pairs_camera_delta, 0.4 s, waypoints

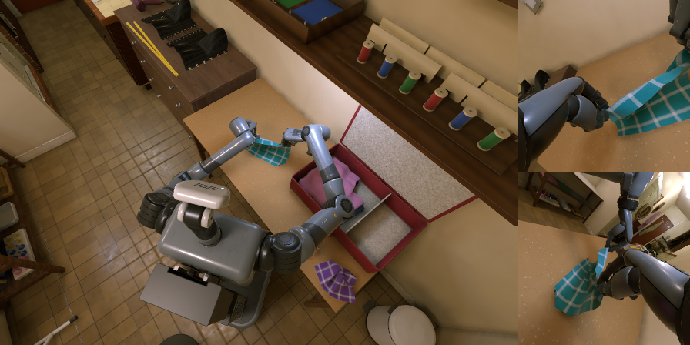R 146 -145 1279, -11 28 95, -92 -40 1, 0, tips 17 47 123, 24 57 124, 6 44 123, -14 42 56. L -39 -190 1317, 0 48 88, -31 83 -46, 0, tips 17 -47 120, 24 -58 125, 6 -48 121, -14 -43 57. Base. Camera 1218, 0 -47 -88

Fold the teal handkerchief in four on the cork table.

R: position x=+8 y=-11 z=+30 rotation rx=+0.2 ry=+0.2 rz=+0.0 thumb thumb_x=+5 thumb_y=+31 thumb_z=-17 index index_x=-1 index_y=-17 index_z=-8 middle middle_x=+0 middle_y=-13 middle_z=-9 ring ring_x=+0 ring_y=+0 ring_z=+0 | L: position x=+7 y=-9 z=+31 rotation rx=+0.5 ry=-0.5 rz=+0.3 grip=+1 thumb thumb_x=+4 thumb_y=-23 thumb_z=-13 index index_x=-2 index_y=+20 index_z=-9 middle middle_x=+0 middle_y=+9 middle_z=-5 ring ring_x=+0 ring_y=+0 ring_z=+0 | base forward=+0 left=+0 turn_left=+0.0
